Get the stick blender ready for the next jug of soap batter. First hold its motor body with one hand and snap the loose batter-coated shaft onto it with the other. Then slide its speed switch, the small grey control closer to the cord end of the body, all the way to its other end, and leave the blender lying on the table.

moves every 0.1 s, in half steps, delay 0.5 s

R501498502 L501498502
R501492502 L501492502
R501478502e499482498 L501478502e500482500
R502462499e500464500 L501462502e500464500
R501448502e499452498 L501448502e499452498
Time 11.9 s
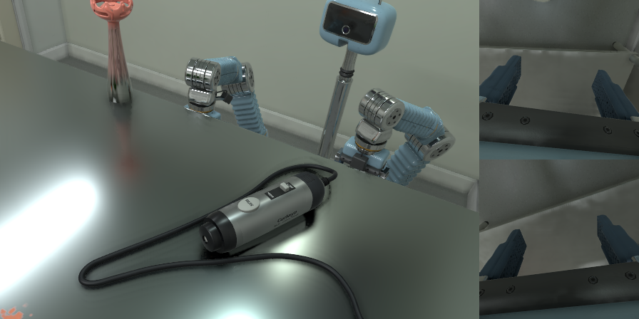C537 R488669476500600500582500442094e512645544 L586662439500600500582500443094e643643478

R501440502e499454494 L501442502e497454493
R501444502e500456496 L501444502e498456495
R503452501e501456497 L501452502e499456498
R501456502e500456500 L500456500e500456500
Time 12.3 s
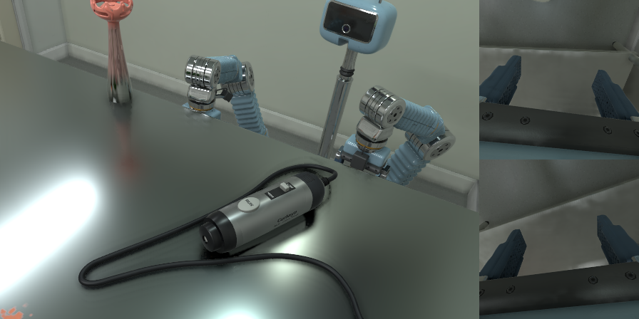C537 R488665476500600500582500442094e512642543 L586658439500600500582500443094e643640477

R501460502e500456504 L500460500e502456504
R501474502e499462507 L501472502e505462507
R501488502
hold
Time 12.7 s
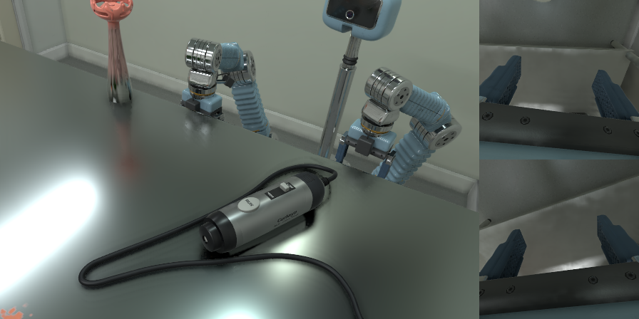C537 R488655476500600500582500442094e512632543 L586647439500600500582500443094e643631477

hold
hold
hold
R500484500495500504500 L500488500495502504500
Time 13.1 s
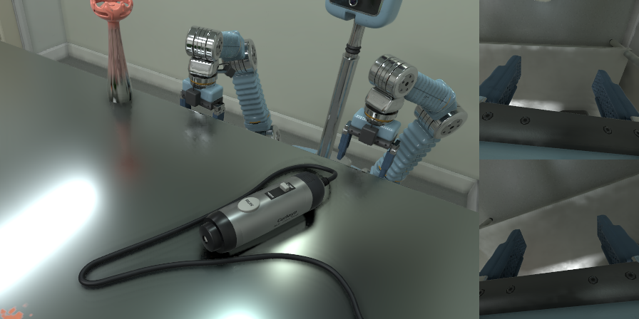C537 R488650476500600500582500442094e512625544 L586642439500600500582500443094e643623478

R500472500492502508500 L499476498491502508500
R497456499487504510500 L498458495484504513500
R495444498482504514500 L493448490479506518500
R491430500478504519500 L488438483477508523500
R489422500475506522500 L484432479474510525500
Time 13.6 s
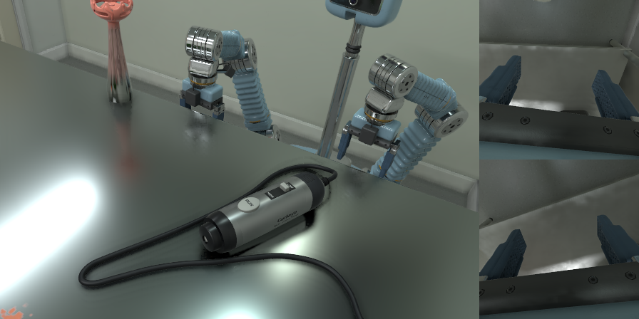C537 R488649476500600500582500442094e512625544 L586642439499600500582500443094e643624478

R485418500473506523500 L481430471472510525500
R482420499474506525500 L478432464470510526500
R480422500474506525500 L475434457471510528500
R477422501474506525500 L470436452471510528500
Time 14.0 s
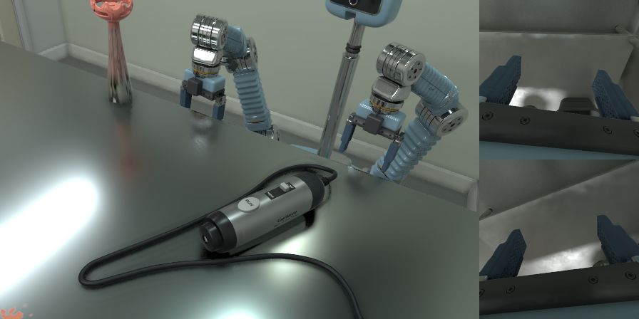C537 R487640475491599490580501441094e514625546 L585634437489599489580502440094e644624480

R472424501473506523500 L466438447473510527500
R470426500473506523500 L463438440472510525500
R466428502473506523500 L457440431470508526500
R463430501474506525500 L450444426471508528500
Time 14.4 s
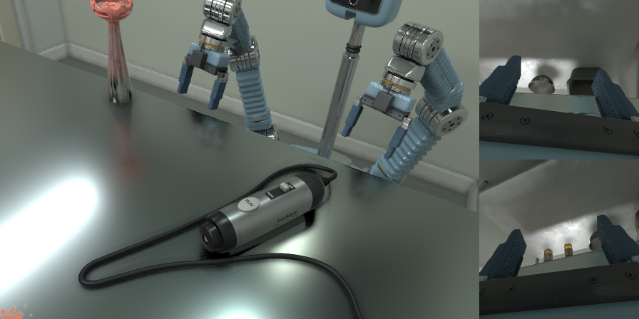C537 R484625475475593473578502437094e515624547 L581621430470591472575504434094e644624479

R456432499472506525500 L442448418471510528500
R447436495472506525500 L437452412472510525500
R435442487473506523500 L432460410475508524500
R427450477475506522500 L428470409478506520500
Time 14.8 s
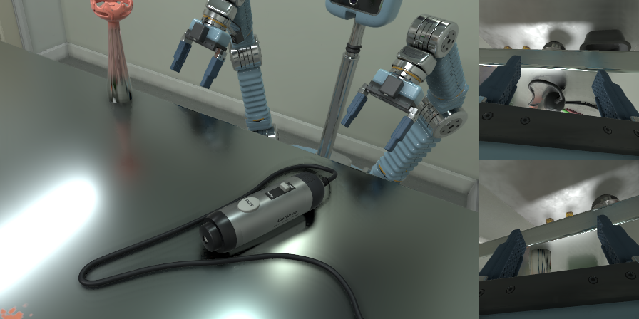C537 R478610475460582458575502433094e517624548 L574609419453578458569503428094e642624475

R427468468479504518500 L431484417483504516500
R435482465486504513500 L435492432488504512500
R450494470 L448500451
R467500475497500503500 L463502466497500503500
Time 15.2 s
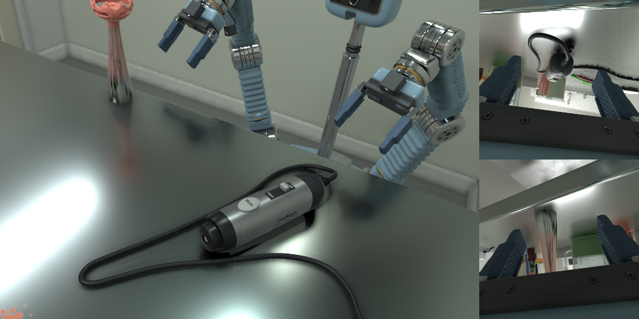C537 R469597474446565446571501430094e516624549 L562599402438559449564501423094e636625466

R484500489 L482500484
R497498497498500501500 L494498496498500501500
hold
hold
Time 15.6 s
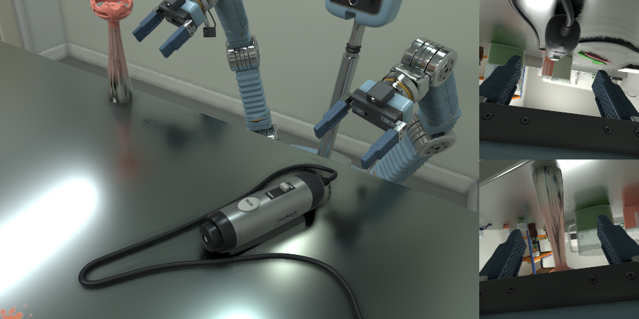C537 R455592467438552441569500428094e514625544 L549596386431547446561499421094e626628455

hold
hold
hold
R503494503 L503494503
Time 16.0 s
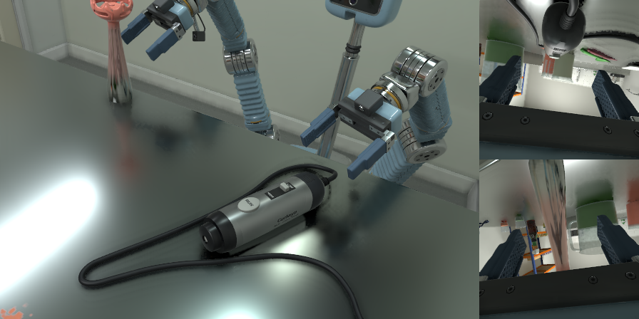C537 R452592465438551440569500428094e513625543 L545597383430546445561499421094e623629454

hold
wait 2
R501506508503500497500 L504506505503500497500
R500516511506502493500 L505518507508502492500
R491532504508502492500 L489534494509502492500
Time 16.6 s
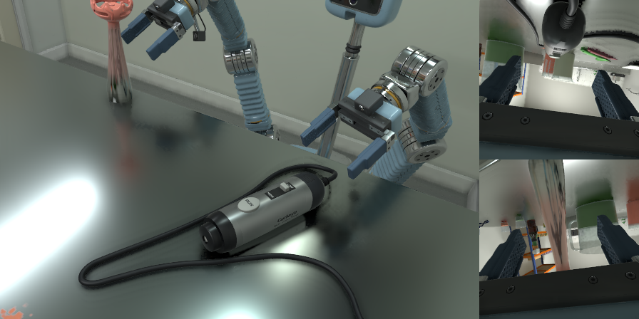C537 R452592465438551440569500428094e513625543 L546597383430546445561499421094e623629454

R476546491509502492480 L466548478508502492482
R463554475 L446556462506502493500
R459552466503500497500 L440550457
R462542468501500497500 L446540460
R469530474 L456530469
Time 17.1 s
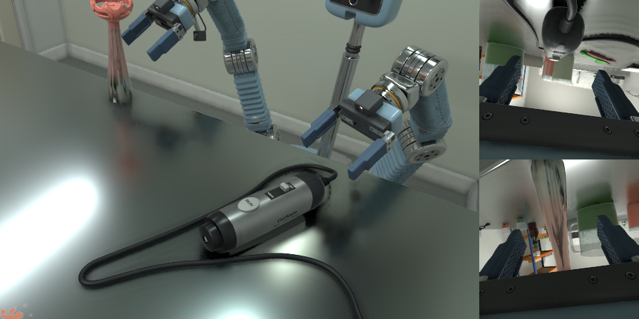C537 R452595466439554442569500427094e513625543 L546599384431550447561500421094e622630453

R478522479 L470522476
R485514485 L478514484
R492506492 L488506492
R497500499
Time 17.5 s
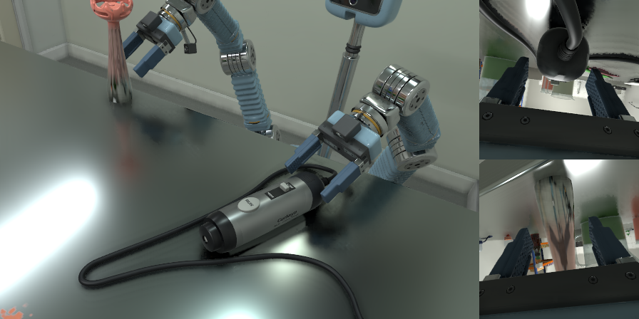C537 R444605461441558445568500427074e510626541 L535610376433554450560500420076e613634447

hold
R503498501500500500460 L500498500500500500460
R503498501500500500460 L500498500500500500460
R503496501500500500460 L501498502500500500460
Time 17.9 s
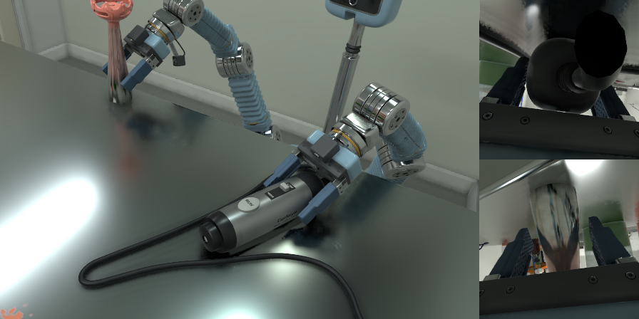C537 R440610456441559445568500427074e509627539 L529615371433554450560500420076e609636444

R501496502500500500460 L501496502500500500490
R501496502500500500490 L501496502500500500490
R501496502500500500490 L501496502500500500490
R503496501500500500490
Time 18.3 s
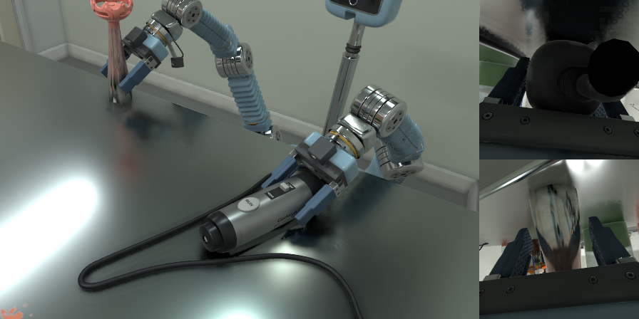C537 R439611456441559445568500427062e509627539 L529615371433554450560500420065e608636444

hold
hold
R502496504
hold
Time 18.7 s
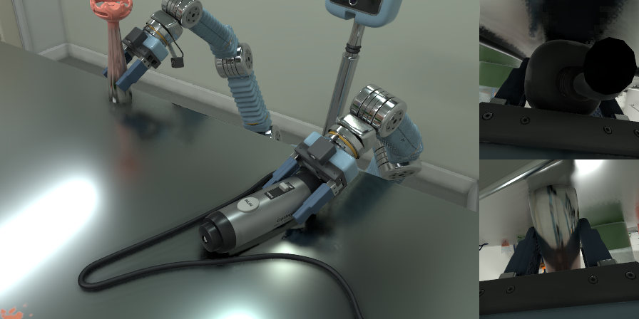C537 R439611456441559445568500427050e508627539 L529615371433555450560500420065e608637444

hold
hold
R505482498497500497500 L503480501495498504500
R508468492493500494500 L501464502490500507500
R513460485484500489500 L501446506481502506500
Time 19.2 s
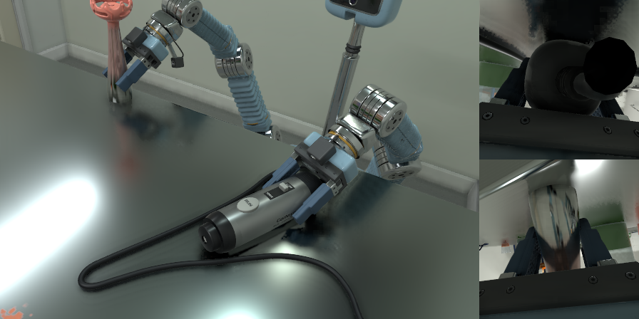C537 R439611456441559445568500427050e508627539 L528615371433555450560500420065e608637444

R519462479475500487500 L498438512473506503500
R523468473467498484500 L496438517467512499500
R527472471465498480500 L494448520465516494500
R528478468467496475500 L494462520464520487500
R530482469470496472500 L495474524469522483500
